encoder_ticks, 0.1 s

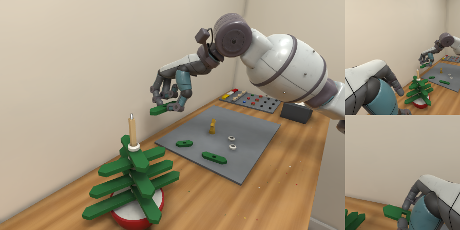R joints 97 35 -47 97 56 -79 54, 861 -79 192, -1 38 -93, 100 2 0, 10, tips 25 36 133, 26 77 135, 9 55 79. L joints 107 91 -56 126 110 -49 21, 585 302 323, 6 -48 -87, -91 32 -25, 19, tips 22 -30 153, 23 -85 154, 9 -55 93. Torso joints 360. Base. Camera 463 260 426, 66 -61 -43, -67 -74 2
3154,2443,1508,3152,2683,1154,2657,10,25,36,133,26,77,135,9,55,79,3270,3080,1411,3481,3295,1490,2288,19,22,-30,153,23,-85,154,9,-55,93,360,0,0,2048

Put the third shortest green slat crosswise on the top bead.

3184,2418,1493,3192,2657,1098,2742,0,24,43,130,27,69,132,9,55,79,3269,3081,1410,3482,3295,1492,2287,19,22,-30,153,23,-85,154,9,-55,93,361,0,0,2048
